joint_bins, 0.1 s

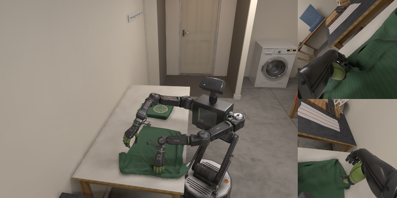R joints 111 39 -106 68 -98 59 -143, 675 -283 205, 8 -1 -100, 99 -7 8, 50, tips 15 14 125, 21 79 125, 4 79 125, -12 79 122, -28 81 109. L joints 82 -19 -89 37 44 -82 86, 620 -99 18, 3 2 -100, -90 -43 -3, 0, tips 17 -46 120, 21 -60 124, 4 -60 123, -13 -59 122, -27 -61 109. Torso joints 318. Base. Camera 1377 606 1201, -62 -61 -49, -67 74 -6

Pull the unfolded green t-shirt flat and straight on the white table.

128 128 128 128 128 128 128 133 128 128 128 128 128 128 128 128 128 128 128 128 128 128 128 128 128 128 127 128 129 127 0 128 128 128 128 128 128 129 129 128 128 128 128 128 128 128 128 128 128 128
